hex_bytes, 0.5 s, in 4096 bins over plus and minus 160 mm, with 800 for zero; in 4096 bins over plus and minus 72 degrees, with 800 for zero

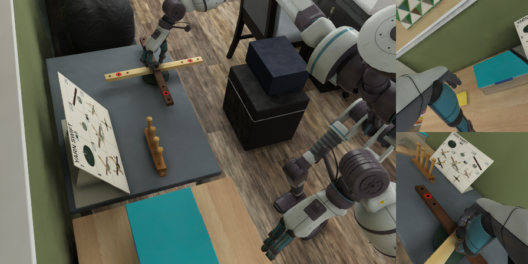R -107 1128 1277, 0 100 1, -75 1 -66, 35, tips 21 30 153, 34 85 154, 9 86 154. L 297 864 366, 0 100 0, 82 0 57, 119, tips 22 14 152, 30 -130 154, 6 -130 154. Base. Camera 1210, 6 78 62, 100 -8 0

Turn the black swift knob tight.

8067FA80380380132CB57800800800800800800800800800800800800800800800000800800800800800800800800800800800800
